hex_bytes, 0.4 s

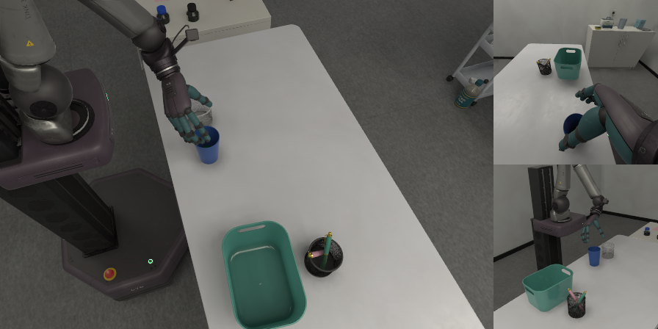R -91 674 514, 55 83 -2, -3 0 -100, 96, tips 15 -8 124, 21 102 125, 4 103 125, -13 103 122, -28 100 104. Camera 1574, 1 87 50, 100 -2 0

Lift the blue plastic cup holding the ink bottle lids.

74B8188ED805805825011800800800800800800800800800800800800800800800
